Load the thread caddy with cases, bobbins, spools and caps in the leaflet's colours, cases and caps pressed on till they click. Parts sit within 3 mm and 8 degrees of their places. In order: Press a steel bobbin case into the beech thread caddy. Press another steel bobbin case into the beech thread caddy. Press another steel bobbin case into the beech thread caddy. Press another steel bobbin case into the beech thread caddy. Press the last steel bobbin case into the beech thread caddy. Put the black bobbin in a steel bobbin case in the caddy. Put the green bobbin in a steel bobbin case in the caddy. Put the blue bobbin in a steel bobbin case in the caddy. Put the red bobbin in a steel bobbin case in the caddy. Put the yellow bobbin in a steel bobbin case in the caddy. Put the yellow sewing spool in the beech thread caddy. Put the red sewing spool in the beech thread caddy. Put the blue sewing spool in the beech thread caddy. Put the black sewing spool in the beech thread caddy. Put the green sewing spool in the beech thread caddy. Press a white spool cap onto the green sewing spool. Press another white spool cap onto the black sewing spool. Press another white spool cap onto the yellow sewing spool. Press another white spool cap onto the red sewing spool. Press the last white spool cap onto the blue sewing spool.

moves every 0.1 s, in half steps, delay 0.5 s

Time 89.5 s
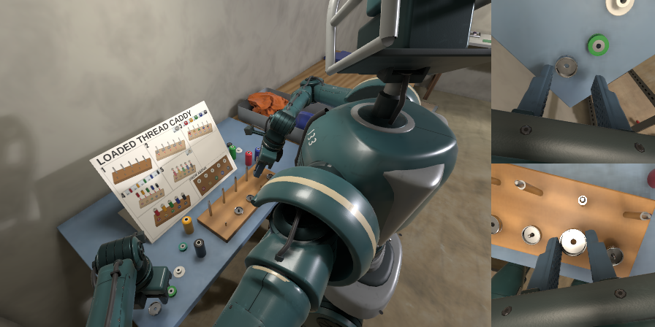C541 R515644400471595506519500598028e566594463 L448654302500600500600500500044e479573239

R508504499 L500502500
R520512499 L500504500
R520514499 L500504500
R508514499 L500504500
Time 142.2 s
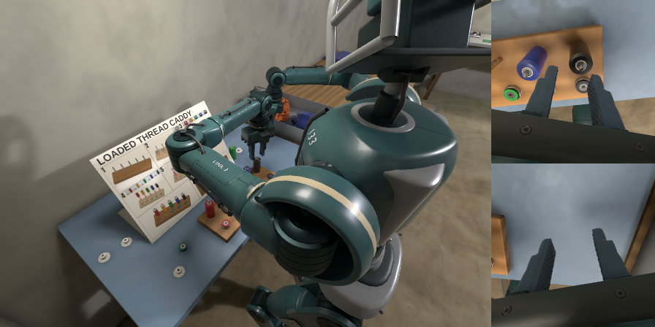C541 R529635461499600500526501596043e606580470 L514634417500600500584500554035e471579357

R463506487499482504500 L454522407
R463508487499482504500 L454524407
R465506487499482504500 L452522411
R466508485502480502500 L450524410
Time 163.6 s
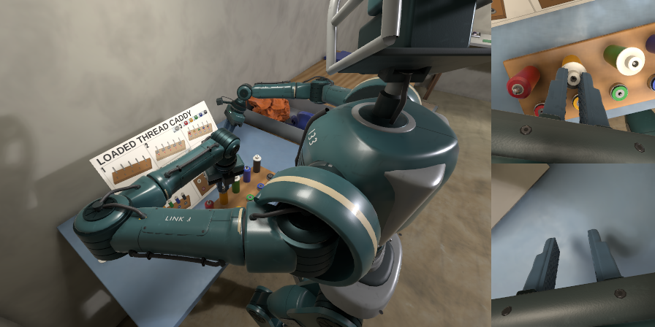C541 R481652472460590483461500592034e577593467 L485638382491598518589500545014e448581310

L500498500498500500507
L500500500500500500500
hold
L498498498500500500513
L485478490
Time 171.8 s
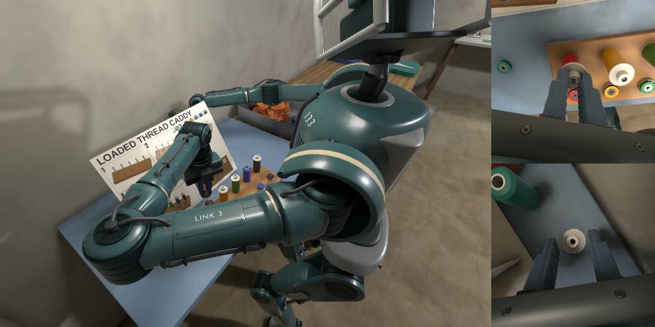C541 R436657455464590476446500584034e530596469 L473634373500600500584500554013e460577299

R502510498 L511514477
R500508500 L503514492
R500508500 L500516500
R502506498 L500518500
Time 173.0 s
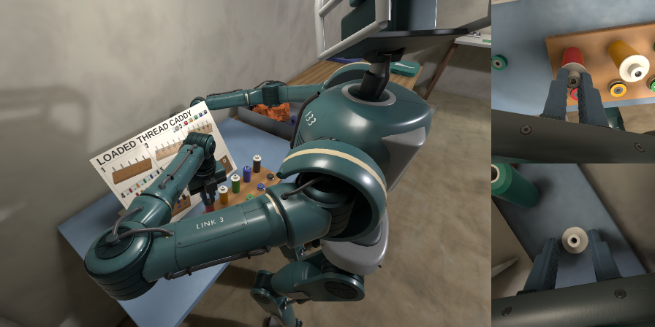C541 R437660454463590476446500584029e531597468 L475639369500600500584500554013e461579295

R500500500500500500477 L500498500500500500510
L500498500500500500508
hold
hold
R504498503 L500498500
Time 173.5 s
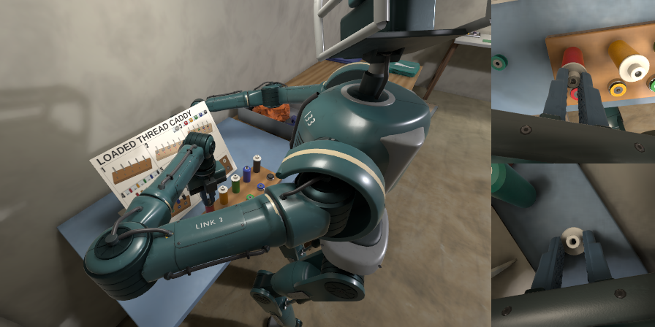C541 R437662454463590476446500584023e531598468 L475639369500600500584500554013e461579295

R525490509 L500492500
R550482517e549488555 L500486500500500500539
R574476518 L497480495
R591472515500500500500 L492478487
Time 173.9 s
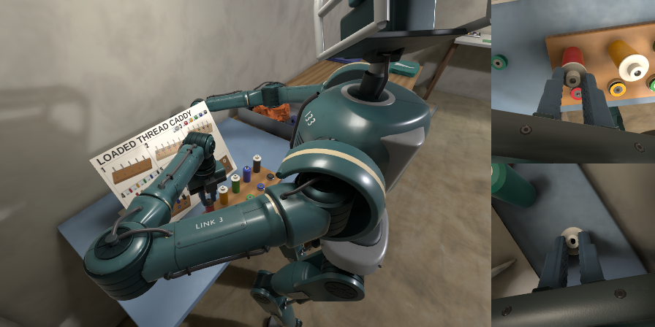C541 R437662454463590476446500584013e531598468 L475639369500600500584500554021e461579295

R598472507 L485480480500498500500
R601470500 L478482473
R598466491500508498500 L476484470
R597466485500520498500 L476486470498498500500
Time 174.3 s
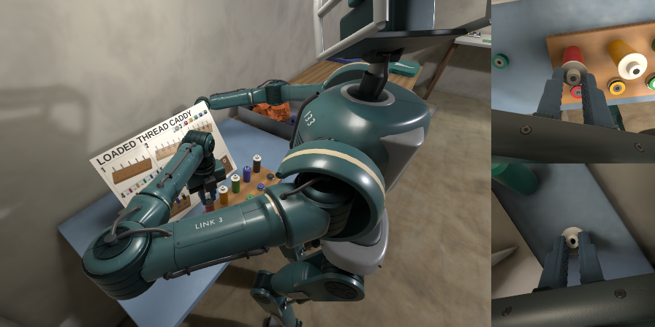C541 R444659456463590477446500584013e541596479 L475637369500600500584500554027e461578294

R592466476498526500500 L476486470
R589464466498530500500e568474521 L476486470500498500500
R581462451498532498500 L478486471
R569462439500530498500 L478486469
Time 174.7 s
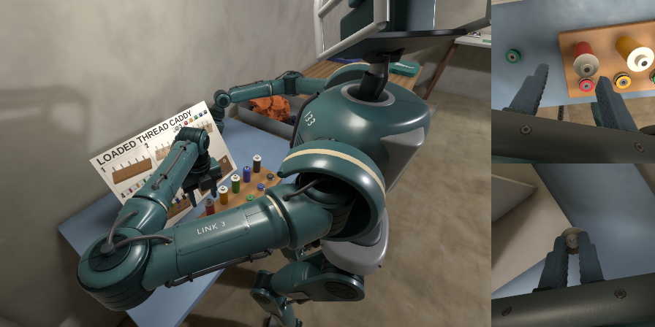C541 R463654458463590477447499585013e556594488 L472633365500600500584500555059e462576290

R556464427500530498500 L474488468500498500500
R545466419500532498500 L474488470
R534468412498532498500 L476488470500498500500
R527470407498532500500 L476488470e513490476
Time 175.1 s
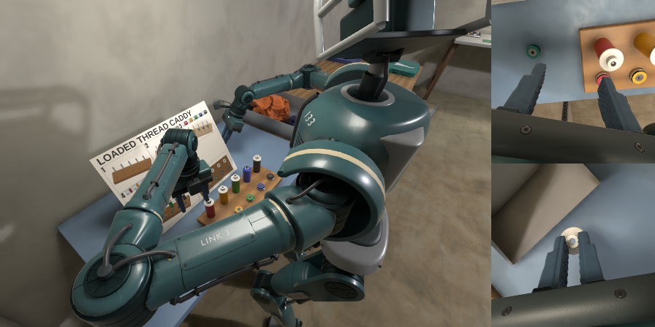C541 R483646453459590484463500593013e573589495 L467629358500600500583500556060e465575283

R523474404500532500500 L478492473500498502500e511492479
R523482406500530498500 L481494475e510496483
R517504424500526498500 L484498482500498500500e512498489
R510520445500522500500 L490502486
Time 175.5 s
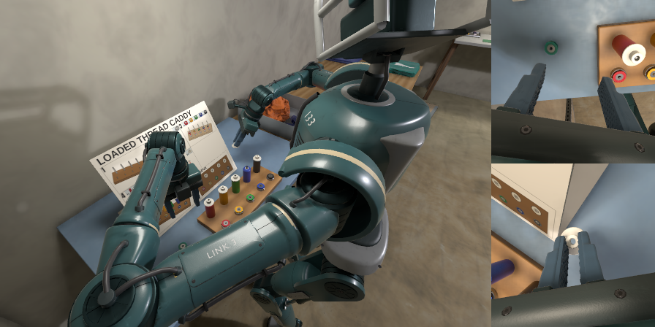C541 R496637437457590494486500599013e572588495 L461627351500600500582500557060e469574277

R506516471498512500500
R503506490498504500500
hold
hold
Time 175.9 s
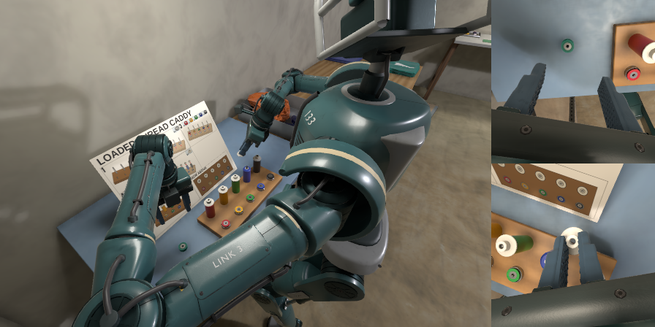C541 R501631417457590504509500600013e549592485 L457625345500600500582500558060e472572272

R511506495
R521512491
R517514494 L500500500
R506514499
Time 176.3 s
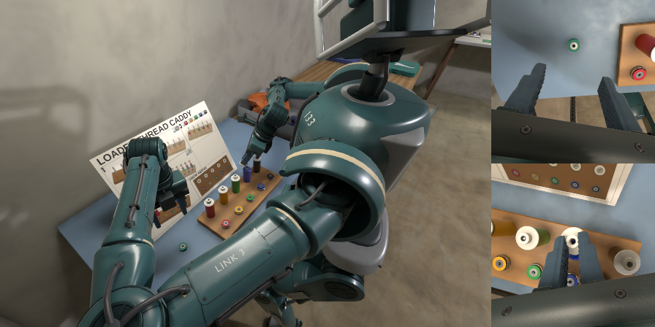C541 R503634409457590509520500598013e540597478 L455625344500600500581500558060e473572270

R500516500
R500518500
R500520500
R500520500
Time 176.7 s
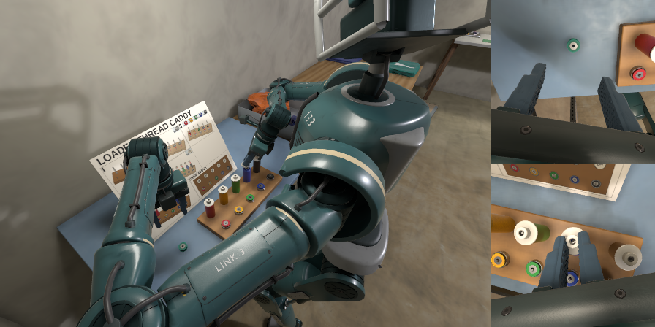C541 R505635408457590508520500598013e540598477 L455625344500600500581500558060e473572270

R500512500
R500502500
R500500500
hold
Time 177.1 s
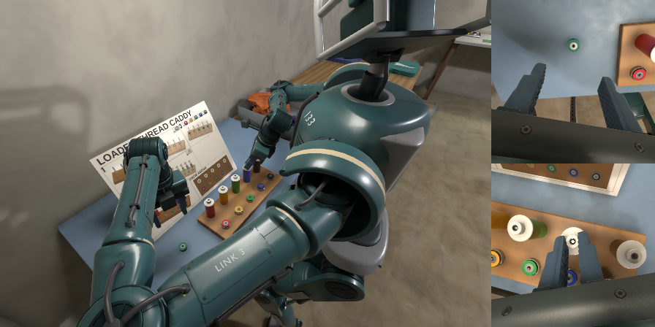C541 R506638408457590508520500598013e541600477 L455625344500600500581500558060e473572271

hold
hold
R500498500
R500496500
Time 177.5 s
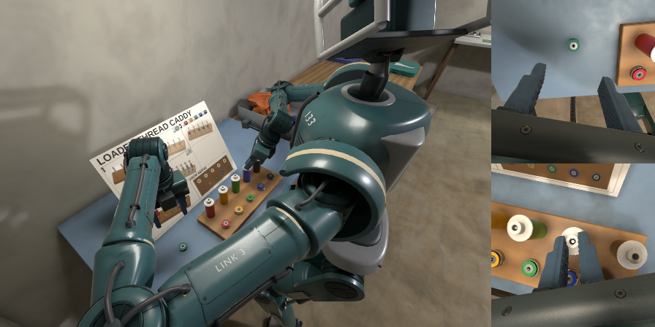C541 R506639408457590508519500598013e541600477 L455625344500600500581500558060e473572270

hold
hold
R500500500
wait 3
R500500500500500500510
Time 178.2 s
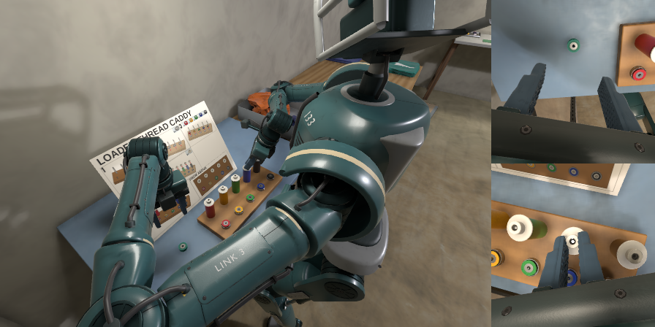C541 R506639408457590508520500598013e541600477 L455625344500600500581500558060e473572270

R500500500500500500508
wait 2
R503494505500500498539
R510476517499502492500
R517464535496506485500e518450533
R527468556493508477500e544440550
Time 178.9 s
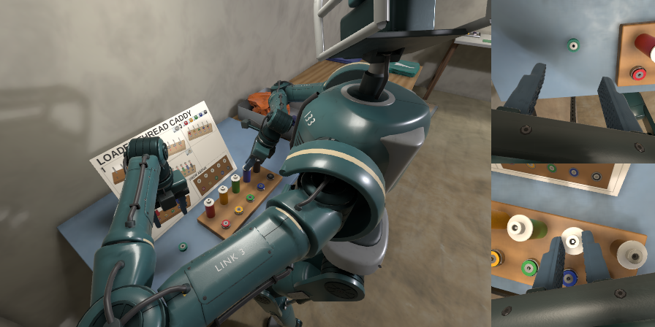C541 R506638408457590508520500598021e541600477 L455625344500600500581500558060e473572270

R534476573492510471500e571456556
R538482578490510468500e582470550
R537482580490510468500e585474542 L500500500
R537482580492510469500e580476533
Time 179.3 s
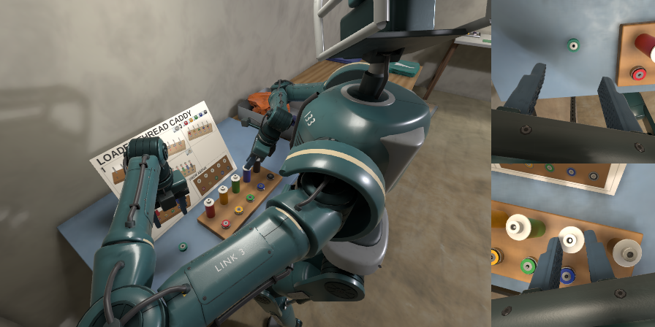C541 R507635410461592508521500598035e543595481 L455625344500600500581500558060e473572270

R537482580494510473500e579474527
R537484582497506481500
R533486583497502490500
R526494572
